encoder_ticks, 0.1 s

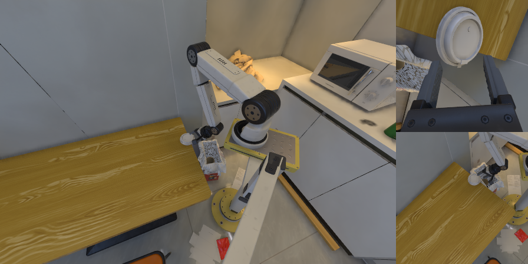R joints 25 71 138 -18 -72 -96, 391 -70 787, 70 0 -72, 71 -12 69, 50. Camera 143 409 1444, 28 -60 -75, -91 -42 0
2331,2857,3623,1845,1232,960,50

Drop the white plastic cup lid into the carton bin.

2476,2995,3552,1679,1047,847,50
